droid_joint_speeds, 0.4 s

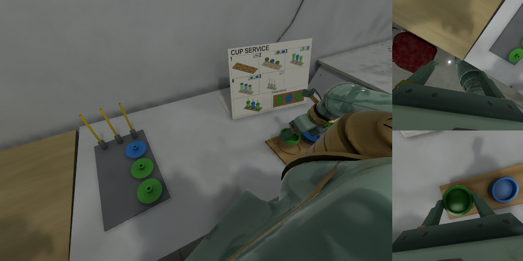R joints 102 140 -109 128 93 -71 33, 191 -564 79, 25 -11 -96, -37 -93 1, 69. L joints 128 66 -100 135 144 -113 104, 366 257 245, 0 0 -100, -2 -100 0, 102. Torso joints 245. Base. Head -43 49. Camera 163 -54 522, 48 -45 -75, -68 -73 0

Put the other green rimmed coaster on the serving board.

[-0.25, -0.01, 0.01, -0.11, 0.02, 0.31, -0.22, 0.46, 0.00, 0.00, 0.00, 0.00, 0.00, 0.00, 0.00, 0.07, -0.001, 0.000, 0.000, 0.000, 0.00, 0.00]
